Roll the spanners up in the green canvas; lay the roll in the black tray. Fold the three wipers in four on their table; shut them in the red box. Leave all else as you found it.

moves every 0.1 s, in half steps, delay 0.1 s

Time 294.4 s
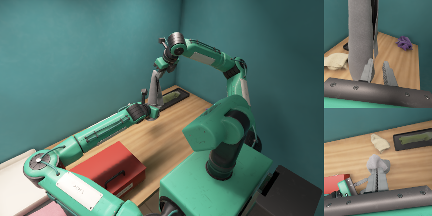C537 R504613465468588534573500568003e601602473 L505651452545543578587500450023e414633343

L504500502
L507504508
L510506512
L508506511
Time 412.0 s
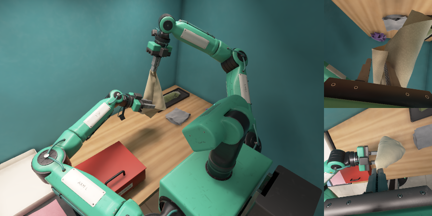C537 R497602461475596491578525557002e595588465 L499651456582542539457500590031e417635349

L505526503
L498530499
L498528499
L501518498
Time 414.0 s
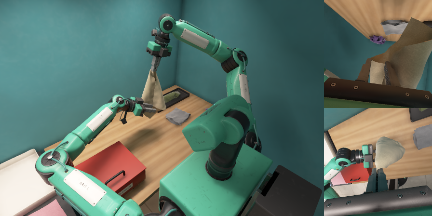C537 R497602461475596491578525557002e595588465 L500658457582542539457500590031e417639350

L483484480500494500500
L475474474502490501500
L474466472500488500497
L482456478500486500500
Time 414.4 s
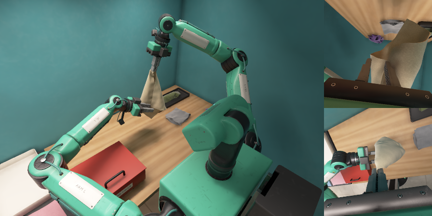C537 R497602461475596491578525557002e595588466 L495653453579542545451500587028e414636343

L491450487500484500500
L497452492500486500500
L502454492500488500500
L501462494500490500500
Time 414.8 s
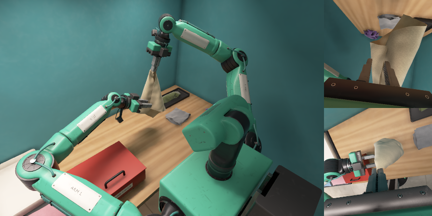C537 R497602461475596491578525557002e595588465 L494643451574542553442500581028e413626338

L501472494500492500497e502474492
L500484496500496500497e502484496
L502494496500500500497e502494501
L501498498502500501497
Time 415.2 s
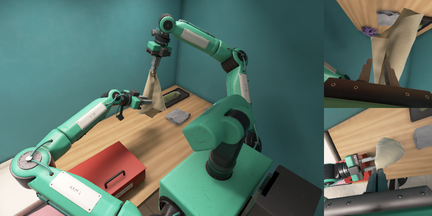C537 R497602461475596491578525557002e595588466 L493640451572543555439500579028e413622336

hold
L502498496
hold
hold
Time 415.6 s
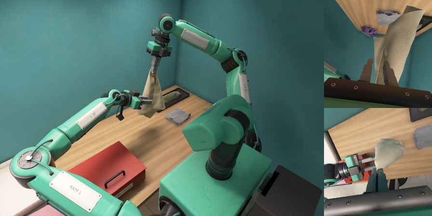C537 R497602461475596491578525557002e595588466 L494640451571543556439499579025e413621336

hold
hold
hold
hold
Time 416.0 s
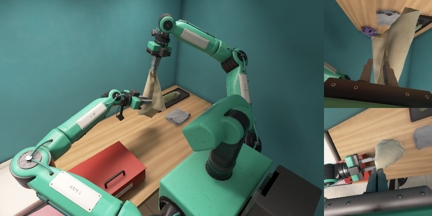C537 R497602461475596491578525557002e595588466 L494640451571543556439499579025e413621336

hold
hold
hold
hold
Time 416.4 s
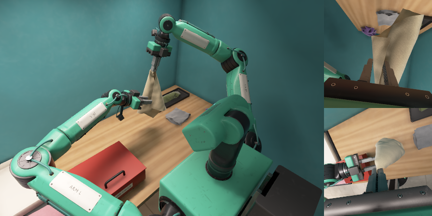C537 R497602461475596491578525557002e595588466 L494640451572542556439499579025e413621336

hold
hold
hold
hold
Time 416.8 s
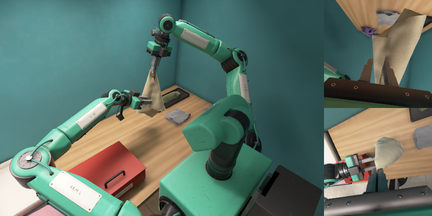C537 R497602461475596491578525557002e595588466 L494640451572542555439499579025e413621336

hold
hold
hold
hold
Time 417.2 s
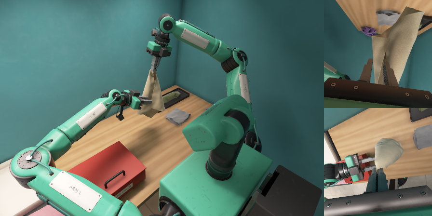C537 R497602461475596491578525557002e595588466 L494640451572542555439499579025e413621336

hold
hold
hold
hold
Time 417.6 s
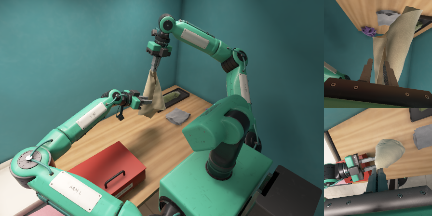C537 R497602461475596491578525557002e595588466 L494640451572542555439499579025e413621336

hold
hold
hold
hold
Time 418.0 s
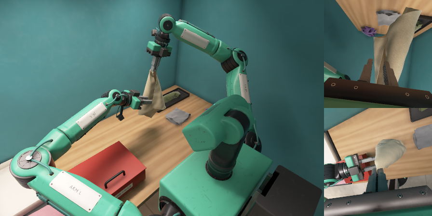C537 R497602461475596491578525557002e595588466 L494640451572542555439499579025e413621336

hold
hold
hold
hold
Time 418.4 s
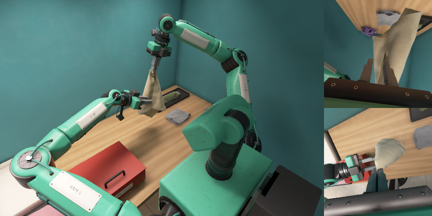C537 R497602461475596491578525557002e595588466 L494640451572542555439499579025e413621336

hold
hold
hold
hold
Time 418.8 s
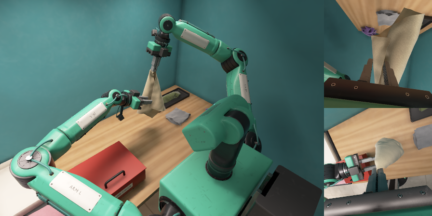C537 R497602461475596491578525557002e595588466 L494640451572542556439499579025e413621336

hold
hold
L506490510
L514482522
L523488527
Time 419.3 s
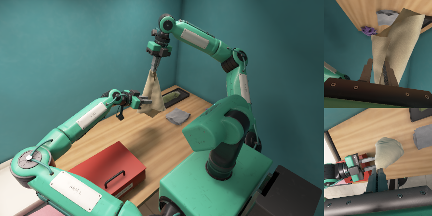C537 R497602461475597491578525557002e595588466 L494639452572542555439499579025e415620339

L529500523
L529504519
L528504516
L515510510
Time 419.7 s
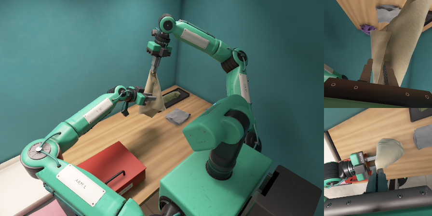C537 R497602461475596491578525557002e595588466 L500639458572543555439500579025e418620345

L506520501
L497534496
L495544496
L496548494
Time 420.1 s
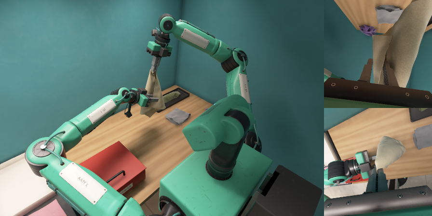C537 R497602461475596491578525557002e595588466 L501645459571543556439500579025e417623346

L498548495
L498542495
L498536495
L499526497
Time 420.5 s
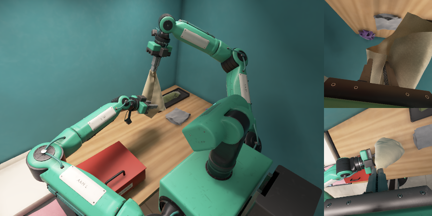C537 R497602461475596491578525557002e595588466 L501655458572542556439500579025e416629345

L499518497
L500510496
hold
hold
